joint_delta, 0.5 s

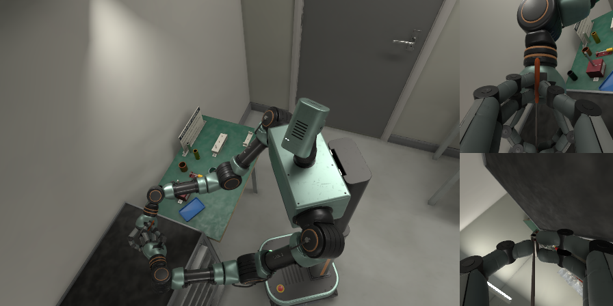R joints 41 -9 60 43 -64 157, 729 17 313, 48 73 -48, -71 0 -71, 2, tips 0 -11 130, 12 8 131, -12 8 131. L joints 38 -5 70 70 -81 -27, 653 -25 399, 21 -95 -22, -70 1 -71, 0, tips 0 10 146, 12 -8 146, -12 -7 146. Torso joints 868. Base. Camera 292 513 1533, -1 -58 -81, -98 18 -12

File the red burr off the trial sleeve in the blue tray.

R500500500501501499498t500507496i500493496m500495498 L478500519500499497501t500485493i500511495m500510495 B500500500
